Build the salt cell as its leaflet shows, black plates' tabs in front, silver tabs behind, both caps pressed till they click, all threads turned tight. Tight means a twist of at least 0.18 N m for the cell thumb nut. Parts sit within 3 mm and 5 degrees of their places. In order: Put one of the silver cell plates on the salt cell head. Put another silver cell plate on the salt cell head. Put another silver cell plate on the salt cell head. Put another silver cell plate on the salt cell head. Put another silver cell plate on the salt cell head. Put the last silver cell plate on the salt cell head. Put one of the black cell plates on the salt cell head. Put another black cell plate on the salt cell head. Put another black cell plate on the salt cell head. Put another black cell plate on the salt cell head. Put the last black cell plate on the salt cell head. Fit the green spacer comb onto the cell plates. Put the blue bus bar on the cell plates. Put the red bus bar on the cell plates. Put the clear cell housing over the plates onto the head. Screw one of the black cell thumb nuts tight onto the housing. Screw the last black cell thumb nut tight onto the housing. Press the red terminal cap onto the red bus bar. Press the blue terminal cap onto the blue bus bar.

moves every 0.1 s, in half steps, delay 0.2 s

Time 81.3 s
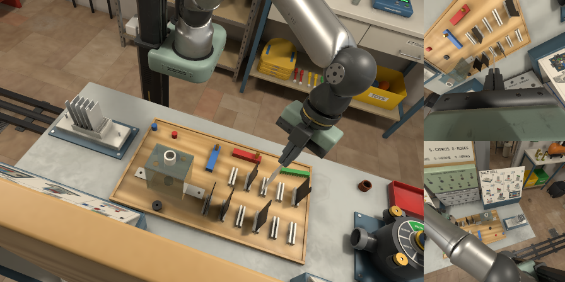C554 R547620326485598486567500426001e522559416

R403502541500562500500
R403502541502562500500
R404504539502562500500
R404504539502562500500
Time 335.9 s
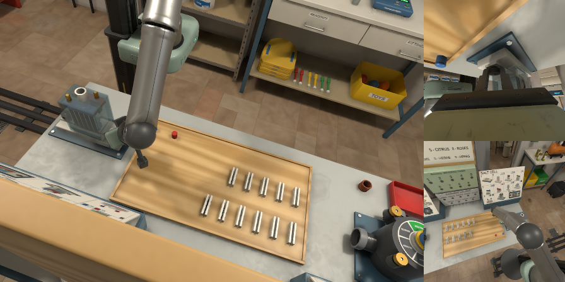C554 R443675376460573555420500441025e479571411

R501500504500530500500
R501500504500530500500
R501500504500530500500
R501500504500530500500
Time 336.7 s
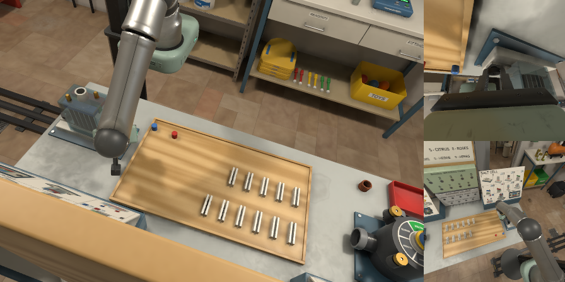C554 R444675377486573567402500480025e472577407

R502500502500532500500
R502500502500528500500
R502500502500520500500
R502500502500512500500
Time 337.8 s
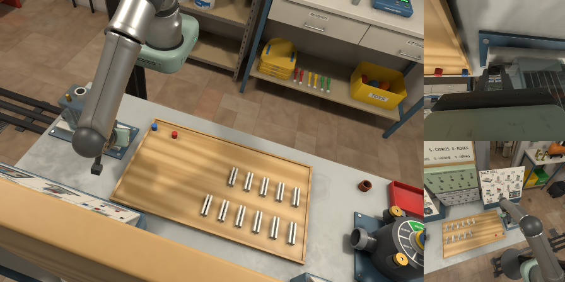C554 R444675377505574568400500507025e466579406

hold
R500492500
R500482500
R500468500
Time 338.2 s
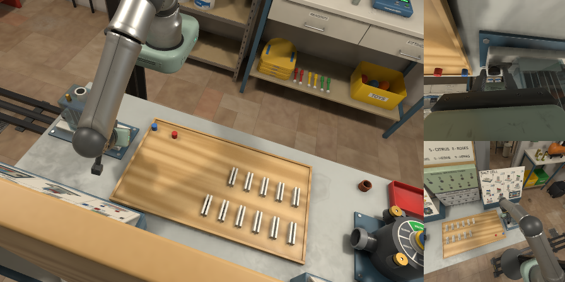C554 R444675377504573568400500506036e466579406

R502456500
R512440502494506501500
R526428504486514502500
R550440507475526505500
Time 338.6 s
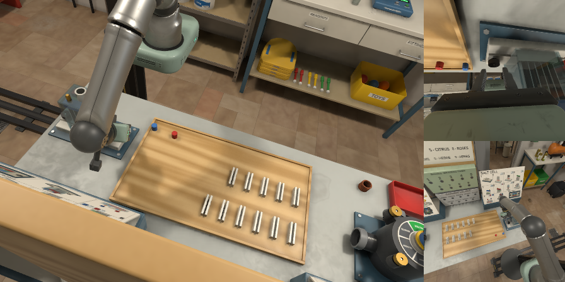C554 R444669377504574568400500506036e467575408

R577468511463538507500
R591494513456544512500
R593512513457548516500
R591522511459546518500
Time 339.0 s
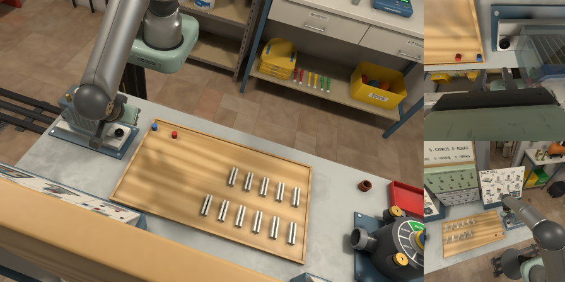C554 R456657378513585550403499525036e471558421

R585524510463542521500
R576528509467538522500
R566534507473534520500
R548532505482524516500
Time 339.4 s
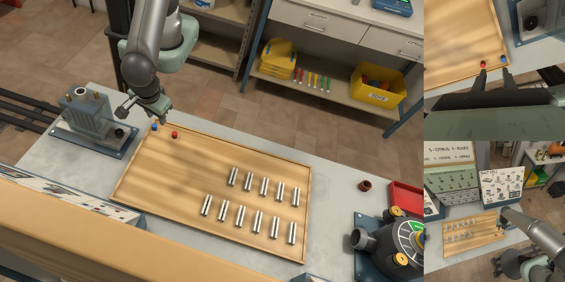C554 R476661381511598517418499557036e481545439

R528530504489512509500
R510522501495506505500
R502512500
hold
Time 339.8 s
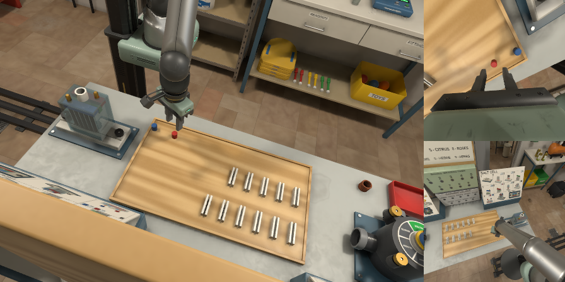C554 R486668382500600501430500571036e490544444

hold
hold
R502502500
R500510500
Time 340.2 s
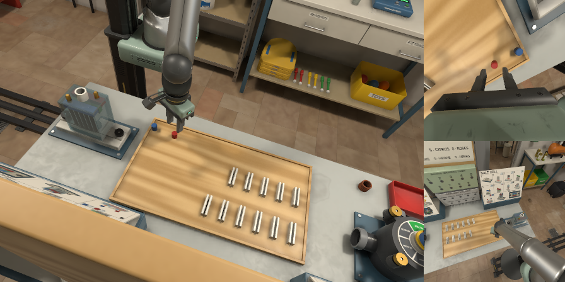C554 R487670382499600500431499572036e491545444

R500518500
R498528500
R498532500
R498534500
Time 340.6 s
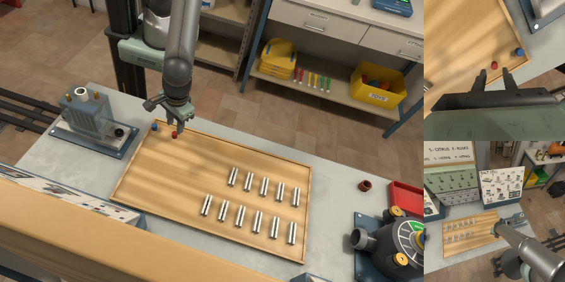C554 R487673382499600500431499572036e492546442

R500534500
R500528500
R500520500
R502512500
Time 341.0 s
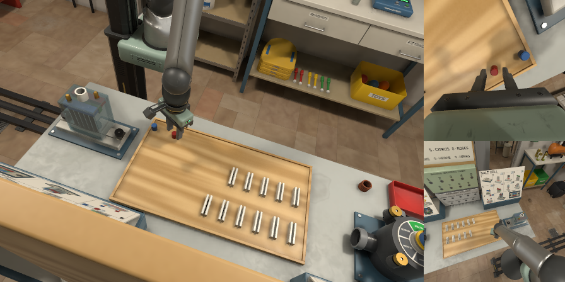C554 R486680382499600501431499572036e493549437

hold
R500500500
hold
R500500500500500500464
hold
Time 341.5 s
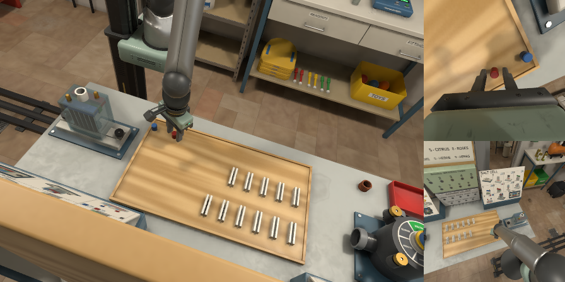C554 R486682382499600500431499572036e493551435

hold
hold
R500498500
R500488500
R498474500
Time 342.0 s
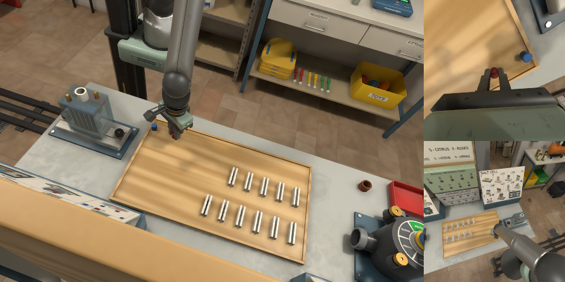C554 R486682382499600500431499572018e493551435

R488454500
R476436501
R459428502
R443426502
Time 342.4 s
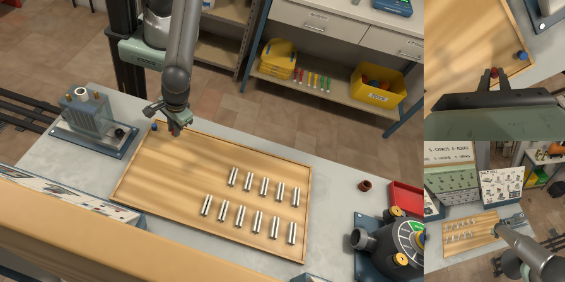C554 R485677382499600500431499572018e492548439

R431430502500502500500
R425436504
R423440503
R421444503
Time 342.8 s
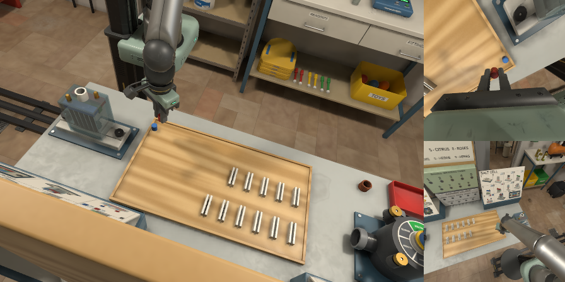C554 R474660383500600500431500572018e484540449

R419446505
R419446505502502500500
R421448503
R423452503
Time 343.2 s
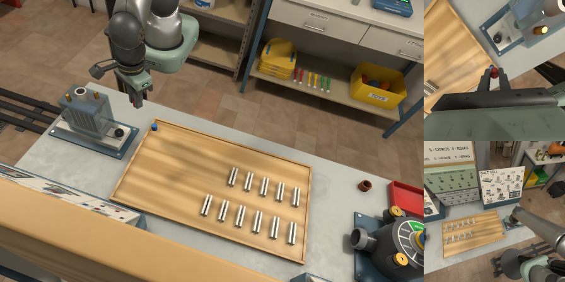C554 R456647384500600500431500573018e476536455

R425458504
R431468502500502500500
R451490501
R472508500
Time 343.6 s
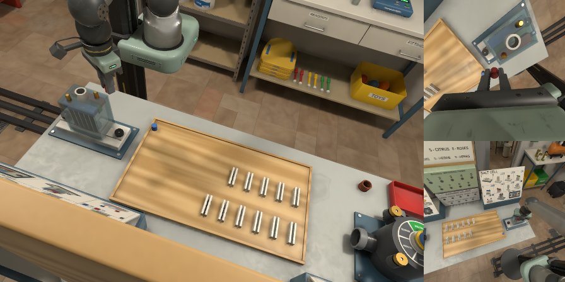C554 R439637385500600501432500573018e471535457

R488510500
R496506499
hold
hold
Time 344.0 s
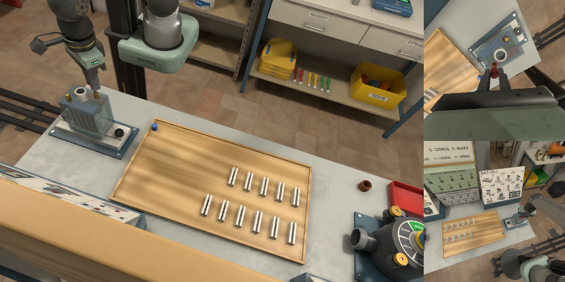C554 R431636385500600501432500574018e469536455

R500500500
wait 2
R500502500
R500506500
R500508500
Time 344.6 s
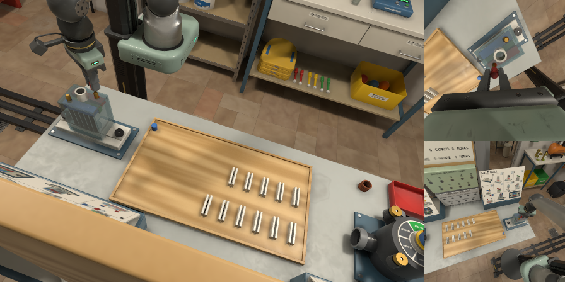C554 R431637385500600501432500574018e469536455

R500508500498500500500
R500510500
R500510500
R500510500
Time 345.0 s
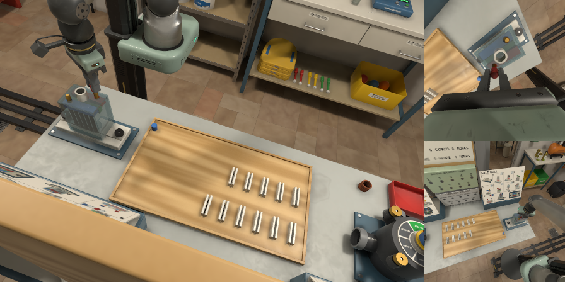C554 R431638385500600500432500574018e469536455

R500510500
R500510500
R500510500
R500510500
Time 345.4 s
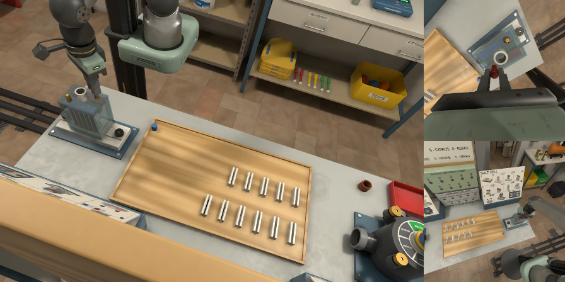C554 R431641385500600500432500574018e469537453

R500510500
R500510500
R500510500
R500510500
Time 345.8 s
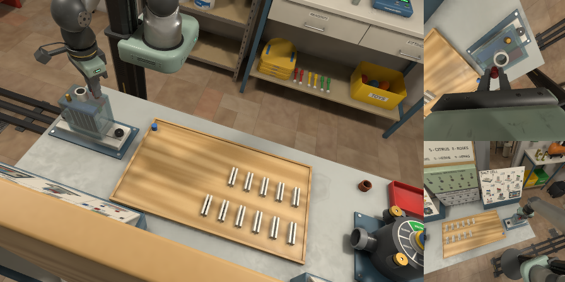C554 R431643385500600500432500574018e469537452

R500510500
R500512500
R500514500
R500500498
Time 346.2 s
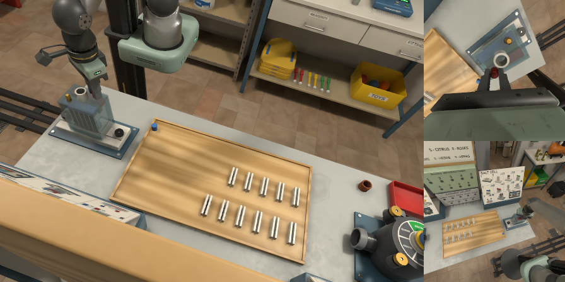C554 R431644385500600499432500574018e469537451

hold
R500500500
hold
hold
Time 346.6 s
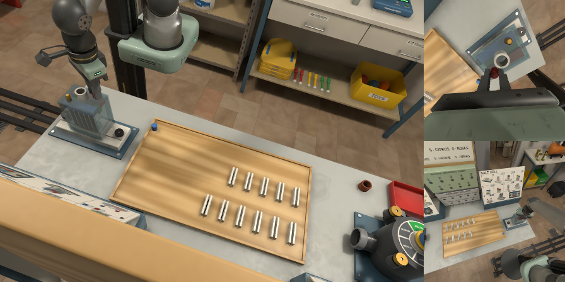C554 R431644385500600500432500574018e469538451

hold
R500500500500500500510
R500500500500500500509
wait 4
R500496500
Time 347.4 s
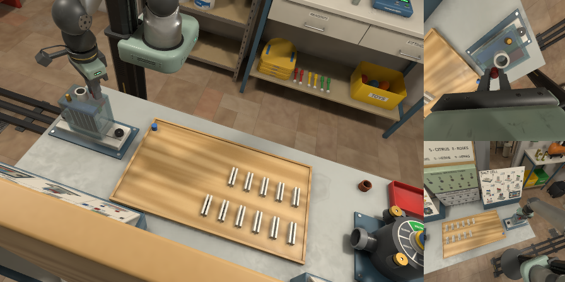C554 R431644385500600500432500574025e469538451

R500486500
R502472500
R508458501
R520454503
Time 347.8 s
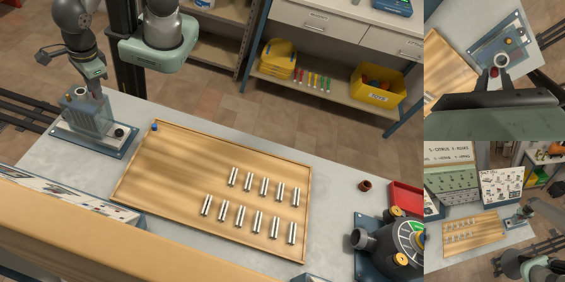C554 R431643385500600500432500574027e469537452

R556476506
R588506508
R602528510500498500500
R597542512
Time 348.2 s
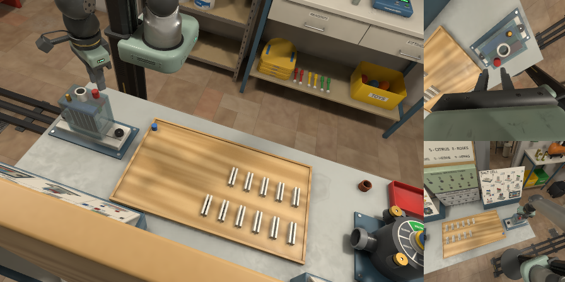C554 R437635385500600500432500574027e470535459

R589552511
R578560509
R560566506
R544572504500498500500
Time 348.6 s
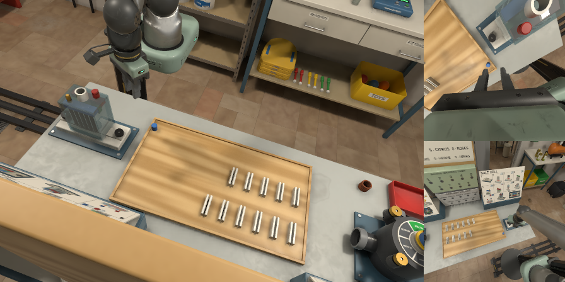C554 R458644388500600500432500573027e475534461

R528574502
R514570502
R506558501500500498500
R502544500
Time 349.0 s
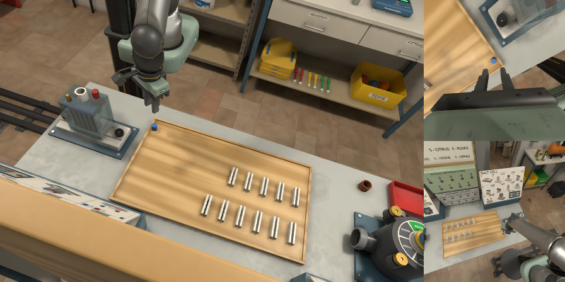C554 R469660389499600500431500573027e481538453

R500524500
R500510500
hold
hold
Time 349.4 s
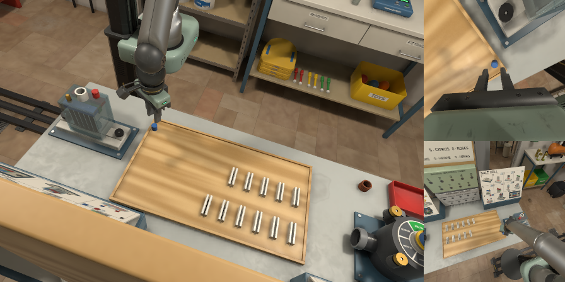C554 R469669389500600500431500573027e483542446

hold
R500508500500500500508
R500520500
R500528502
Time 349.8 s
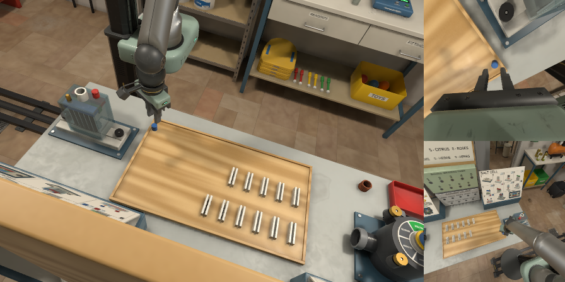C554 R470670389500600500431500573027e483542445

R500532502
R500534500
R500534500
R500528500
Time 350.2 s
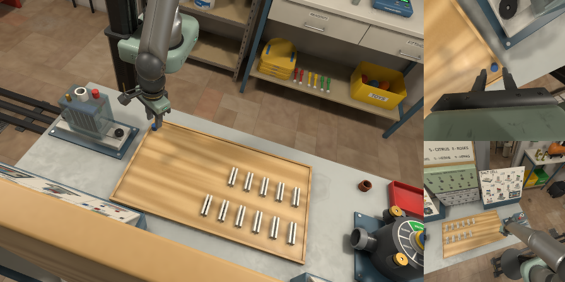C554 R470677389500600500431500573035e484544441

R500520500
R500512500
hold
hold
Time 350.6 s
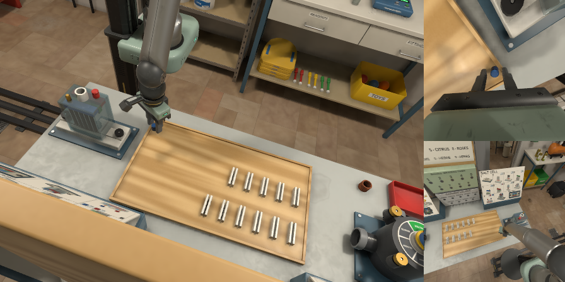C554 R470682389500600500431500573035e484547436

hold
R500500500500500500465
hold
hold
hold
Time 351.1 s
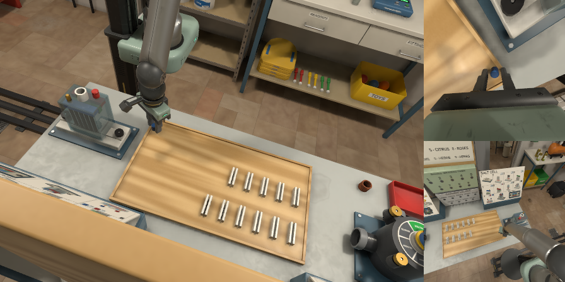C554 R470682389500600500431500573017e484548436

R500492500
R500482500
R500462500
R500436500
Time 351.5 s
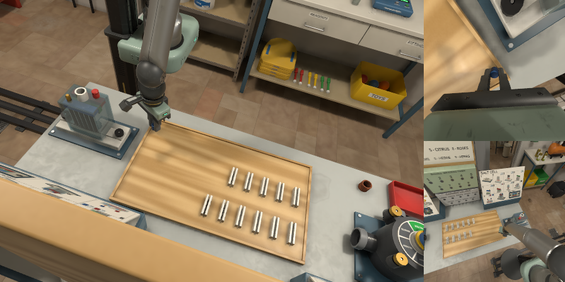C554 R470681389500600500431500573018e484547436

R500416500
R498404500
R490400499
R476402497
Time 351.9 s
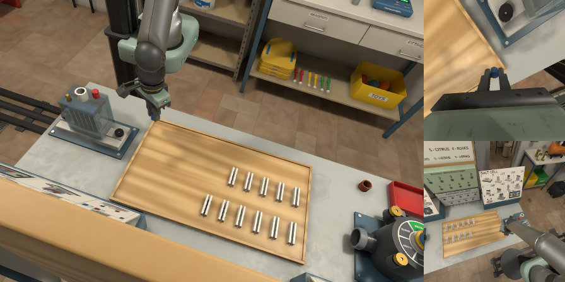C554 R470666389500600500431500573018e483541446

R458410494
R443420490
R427434488
R413450486500502502500
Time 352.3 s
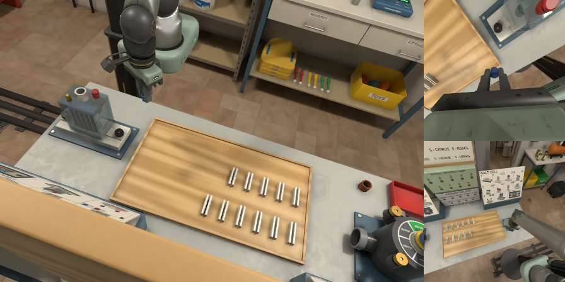C554 R463645388500600500431500573018e477535460

R405466483
R402478482
R402486482
R403490484500502500500
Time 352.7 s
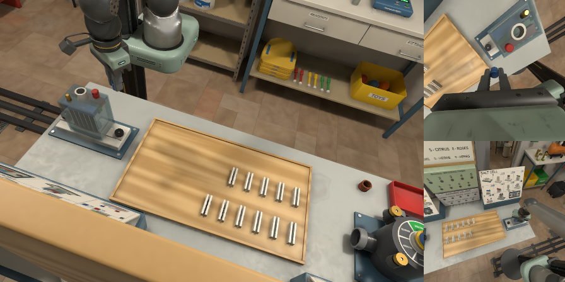C554 R443635385500600500432500573018e472534461

R409496485
R415502486
R431510488
R457518492
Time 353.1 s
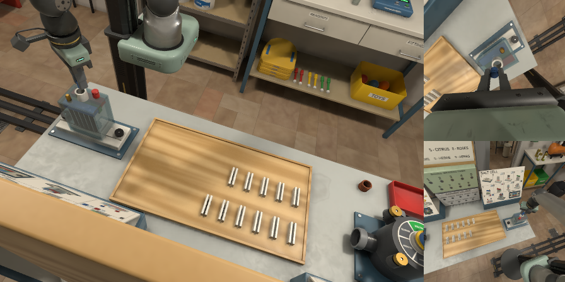C554 R422633381500600500432500574018e469537452

R478518495
R492512499
hold
hold
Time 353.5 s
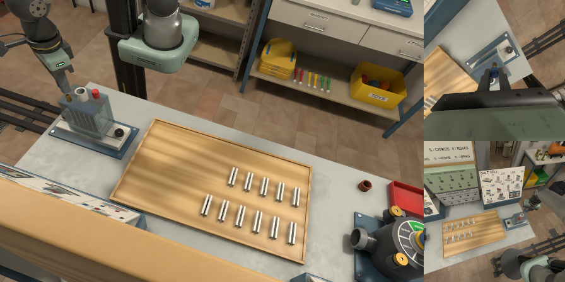C554 R414636380500600500432500574018e465541445

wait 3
R500502500
hold
R500500500
hold
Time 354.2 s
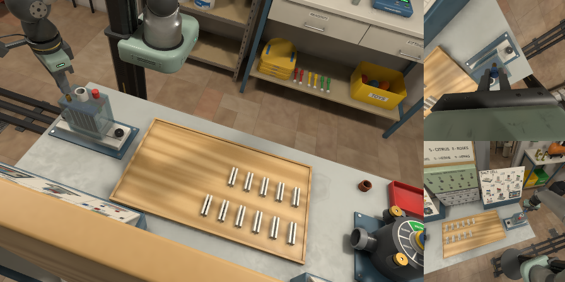C554 R414637380500600500432500574018e465541444

R500502500
R500506500
R500508500
R502508500
R502510500
R500510500
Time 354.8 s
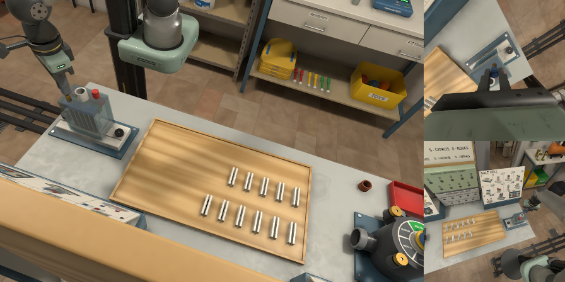C554 R414638380500600500432500574018e465541444

R500510500
R500510500
R500510500
R500510500
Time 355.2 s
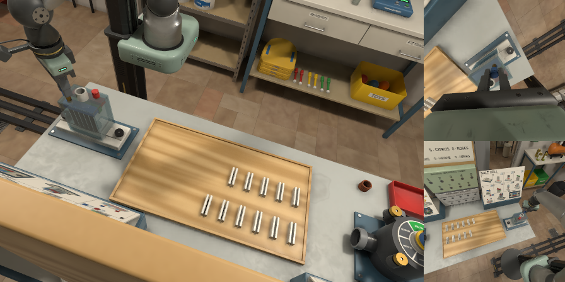C554 R414640380500600500432500574018e465541443

R500510500
R500512500
R500512502
R500510502
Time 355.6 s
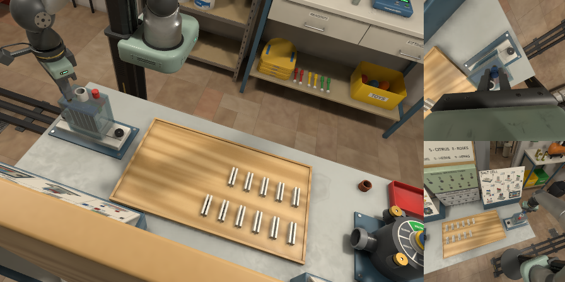C554 R414642380500600500432500574018e465542442

R500508500
R500510498
R500512500
R500516500
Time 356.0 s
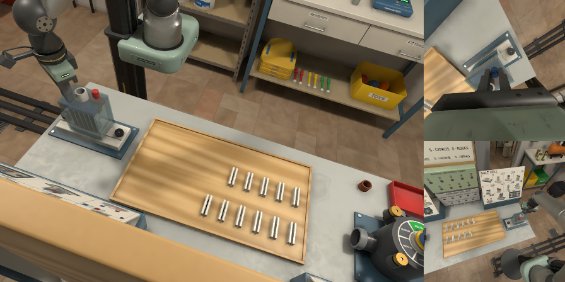C554 R414644380500600500432500574018e465542441

R500500500
hold
hold
hold
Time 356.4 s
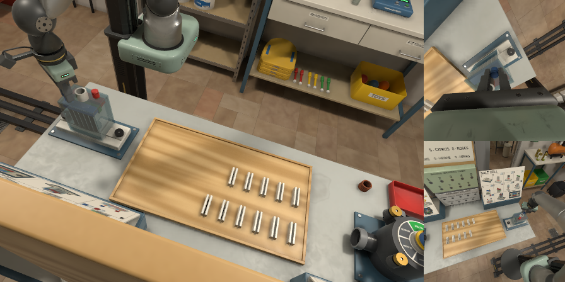C554 R414644380500600500432500574018e465542441

hold
hold
R500500500500500500510
R500500500500500500509
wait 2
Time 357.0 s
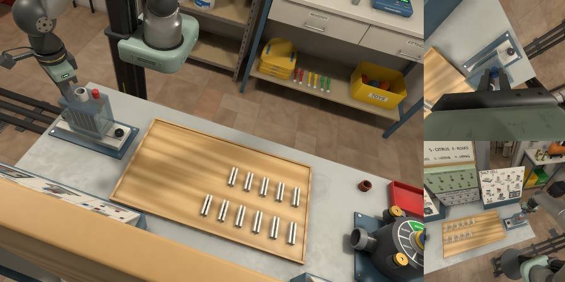C554 R414644380500600500432500574019e465543441

hold
R500494500
R500482500
R500468500
R500454502
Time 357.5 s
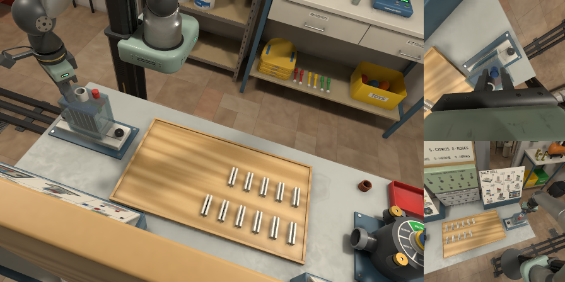C554 R414643380500600500432500574027e465542441

R503440508
R507430519
R509430525
R506432527
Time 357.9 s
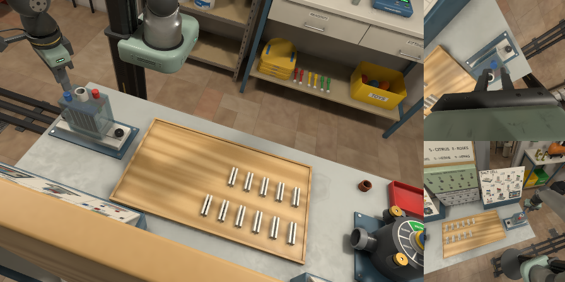C554 R414632381500600500432500574027e465540447

R507446521
R506464515
R503482506
hold
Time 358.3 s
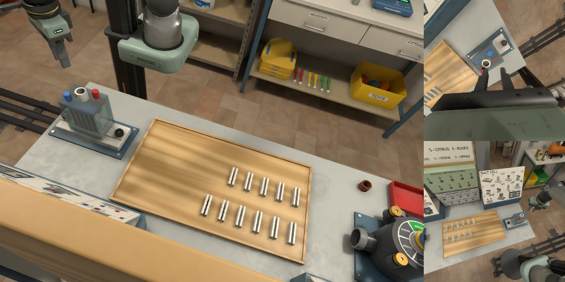C554 R416618387500600499432500574027e466535458

hold
R498500500
hold
R500500500
hold
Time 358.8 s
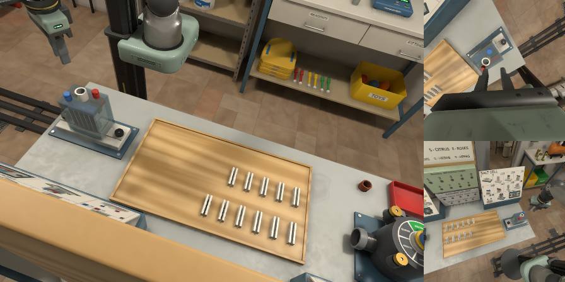C554 R416617387500600500432500574027e466534459

hold
hold
hold
hold
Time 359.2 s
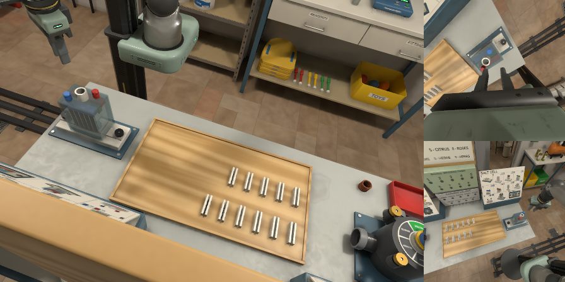C554 R416617387500600500432500574027e466534459

hold
hold
hold
hold
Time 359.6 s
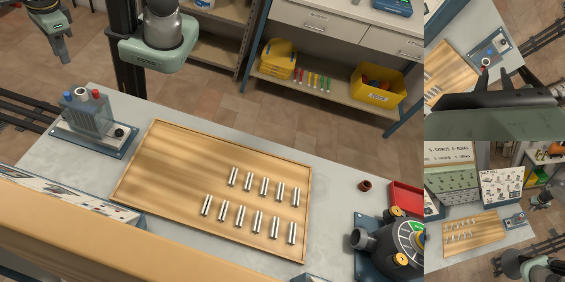C554 R416617387500600500432500574027e466534459

done
